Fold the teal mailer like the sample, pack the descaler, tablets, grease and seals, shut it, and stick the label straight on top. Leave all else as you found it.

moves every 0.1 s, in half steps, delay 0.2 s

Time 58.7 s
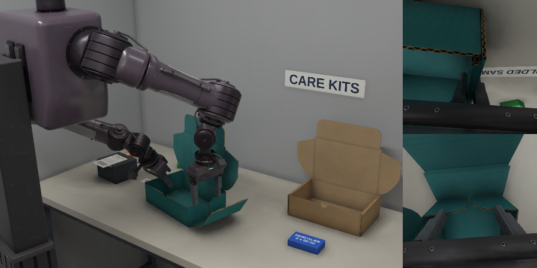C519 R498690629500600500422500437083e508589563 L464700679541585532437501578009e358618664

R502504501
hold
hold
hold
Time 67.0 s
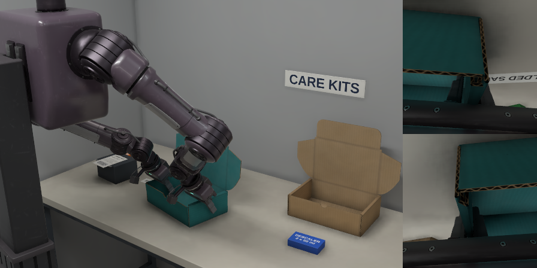C519 R502701633540586533437500578009e501606542 L465704679538586533437498578020e362619663

hold
hold
R499512502502500501507
R499524502
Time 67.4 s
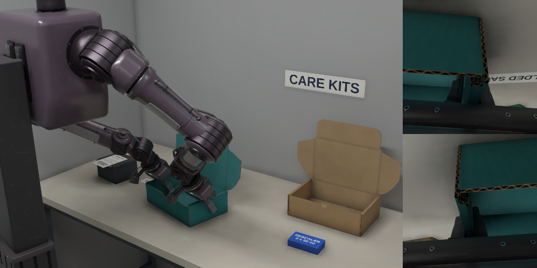C519 R502701633540586532437500578008e501606542 L465704679538586533437498578020e362619663

R500534500498500499500
R503544499497498498500
R502546497493498496507
R503542495490498497511
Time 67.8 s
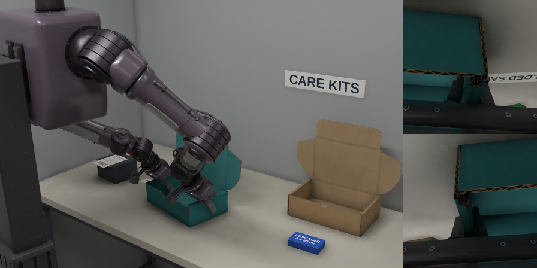C519 R502702633541585532438500578009e500606543 L465704679538586533437498578020e362619663

R505540496
R506532497
hold
hold
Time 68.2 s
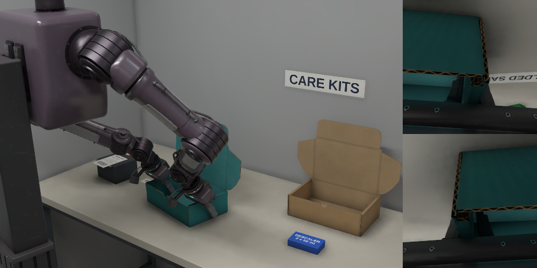C519 R502705632540587529437503577020e499607544 L465704679538586533437498578020e362619663

hold
R505506503506502497516 L500500500500500496516
R501480503510502499500 L503474495496500491500
R487448495e521478473 L492444486
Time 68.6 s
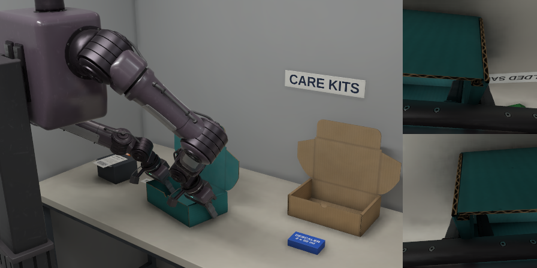C519 R502705632539587529437503577020e498608544 L465704679538586533437498578020e362620663

R467422478 L469422475
R458414466 L455418466e447472515
R466422464503502499540 L454424475501500498540e452472514
R513452454501520503540 L456452516499500502540e459478506
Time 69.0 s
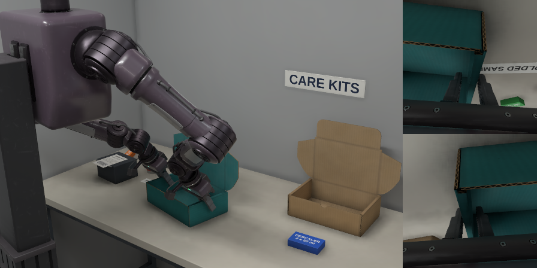C519 R499695631539586531437500578027e502605538 L463694677541586531437502578034e354617664

R560484442500538504527 L458480556497500505527e468482502
R579496437499544506500 L458492575494498506500e475484504
R578496435500546507500 L455492576494498506500
R573496431500546507500 L451490571497498505500
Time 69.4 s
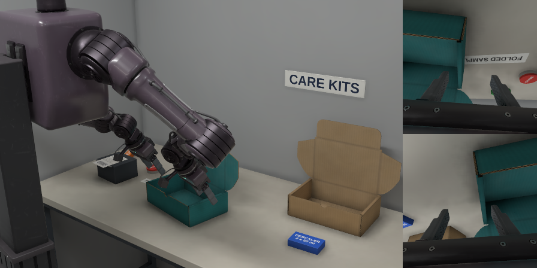C519 R501684620542587526449499586078e501603526 L453682679541586530437502578077e344612666

R571494430499546506500e475514476 L452488569497498505500
R571494430499546506500e478516487 L452488569497498505500
R572494433499546506500e480518495 L458490568497498505500
R571496435499546509500e482518503 L473496542
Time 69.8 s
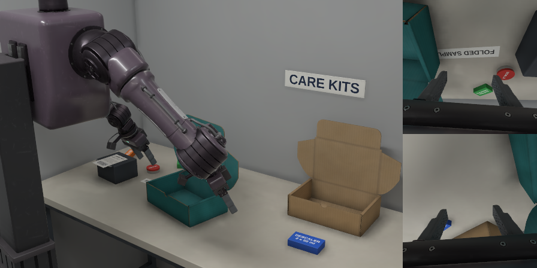C519 R518683605543589511483497598078e495606518 L443680696537589528436503577077e339607668

R571496435499546509500 L493498512499500502500
R572496433499546506500
R571498435499546506500e482524522 L499498497
R563512440499546506500e476530530
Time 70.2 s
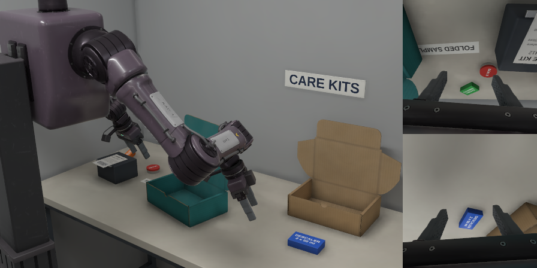C519 R534682591538592495519497598078e491609517 L437679706534590526435502576077e337604671

R550526446499542506500e489518531
R530518469500526504500
R511504493500508500500
hold
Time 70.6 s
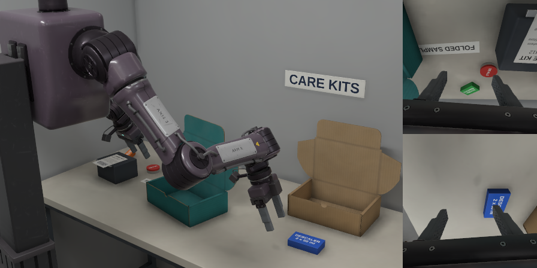C519 R548685578529594483551500586078e487614522 L437679705534590526435502576077e337604671

hold
hold
hold
R499498497 L497498498
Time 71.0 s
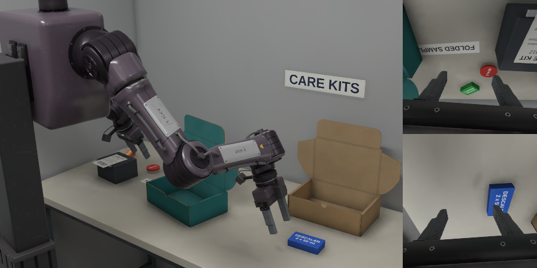C519 R550686577528594482554500584078e488614523 L437679705534590526435502576077e337604671

R500498496 L496498500
hold
hold
hold
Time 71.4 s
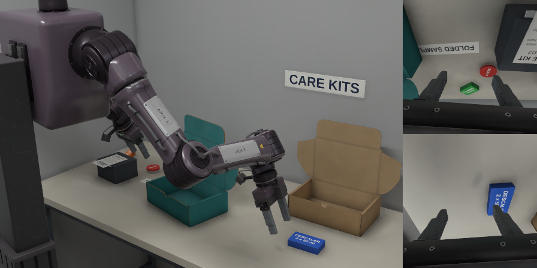C519 R550686576528594482554500584078e488614522 L437679705534590526435502576077e337604671

B503501500
B511502498
B523504495
B533506492
B538508491
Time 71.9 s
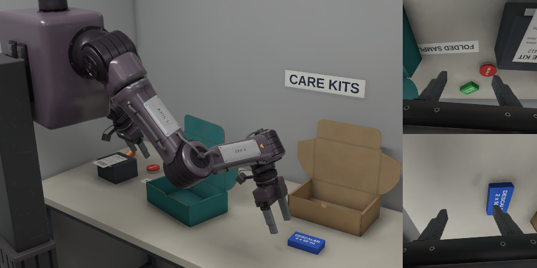C519 R551685577528594482554500584078e489614524 L438678706534590526435502576077e339604673

B538508492
R496498500 B532506493
B521504495
L491492488501500498500 B509502498
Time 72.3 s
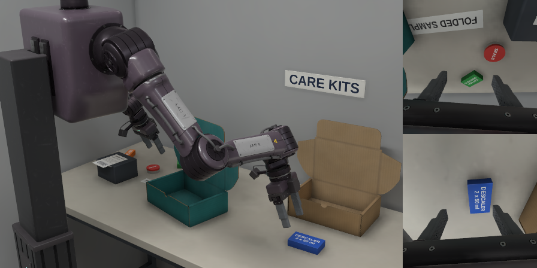C519 R562686587527594481557501582078e498614534 L452679719534590525437502578077e352604687

hold
hold
hold
L504504505
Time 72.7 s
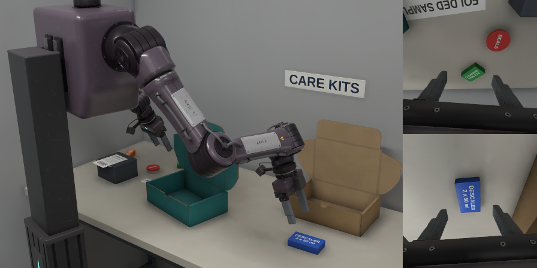C519 R565686590528594481557500582078e501614537 L457679722535590525438502578077e355603692

hold
hold
hold
hold
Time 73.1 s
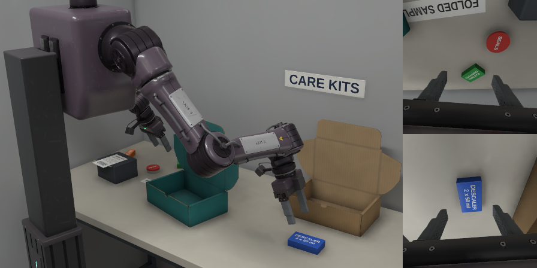C519 R565686589528594481557500582078e501614538 L457679722535590525438502578077e356604691

hold
L461502513492500511500
L428510527484500525500
L429524530481500531500
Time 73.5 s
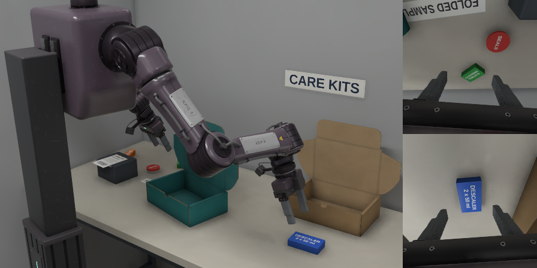C519 R565686589528594481557500582078e501614537 L456679722535590525438502578077e355604691

L443536526482498529500
L468524512489498517500
L488506501
L495498497499500502500
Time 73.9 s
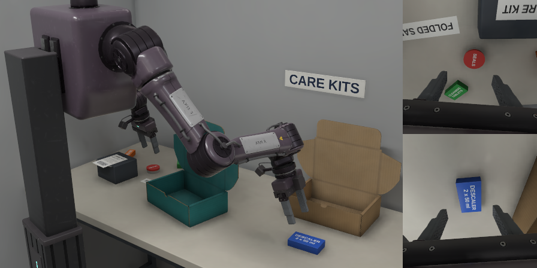C519 R565686590528594481557500582078e501614538 L443684728516598513437500578077e360604695

L496498498
hold
L500506500500500500497
L504534505
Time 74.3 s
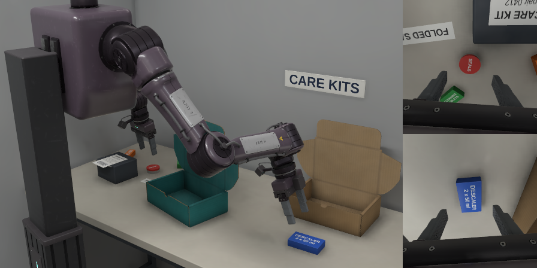C519 R565686589528594481557500582078e501614537 L441685729514598511437500578077e362604695

L510562507
L513574509502500501497
L511572508
L506556506501502498497
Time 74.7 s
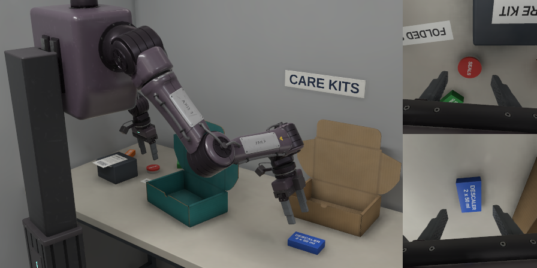C519 R565686589528594481557500582078e501614538 L442693730513599510437500578074e364606694

L504536502
L502516501501500498497
L498502499
L498498499502500501497
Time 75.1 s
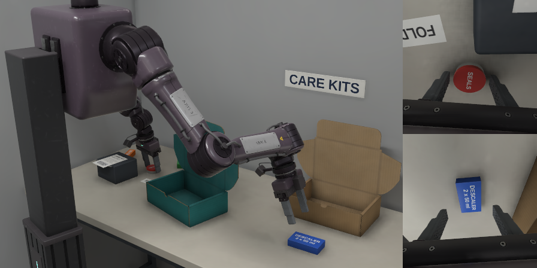C519 R565686589528594481557500582078e501614537 L445706731514599510438500578068e370610693

L498498499
L499498497500500500497
hold
R498498499 L498498499500500500497
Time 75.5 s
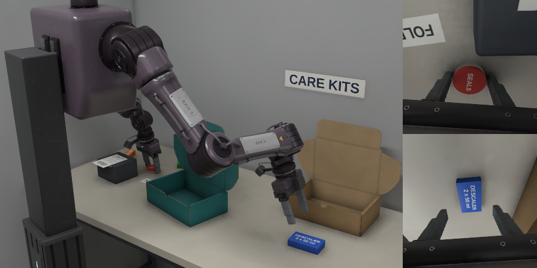C519 R565686589528594481557500582078e501614537 L445706732513598511438499578062e370610693

hold
L498498499500500500497
hold
L498498499500500500497
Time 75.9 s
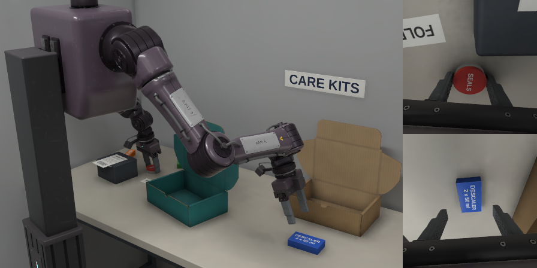C519 R565686589528594481557500582078e501614538 L444706731513599511438499578056e370610693

L499482497
L499448497
L496422486
L491416461
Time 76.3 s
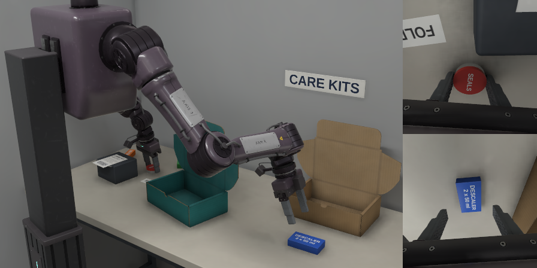C519 R565686589528594481557500582078e501614538 L445705731513599511438500578053e370610693

L489424437
L487434420
L491446411
L505458407e494502494
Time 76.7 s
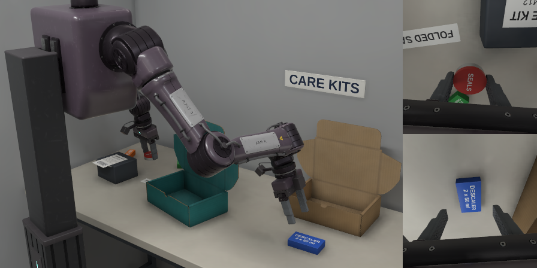C519 R565686590528594481557500582078e501614538 L443688724513598511438499579053e362607693

L524470406e518502510
L541484408e543506521
L556496414e563512523
L566506420498500499500e579516518
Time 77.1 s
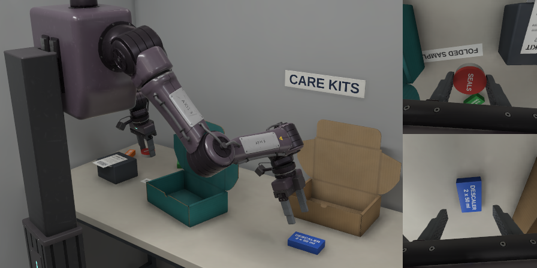C519 R565686589528594481557500582078e501614538 L445678704513598511438499578053e360606692

L570512424e590516515
L571514427e598512512
L570514429e602506505
L570516429500500500500e596514486
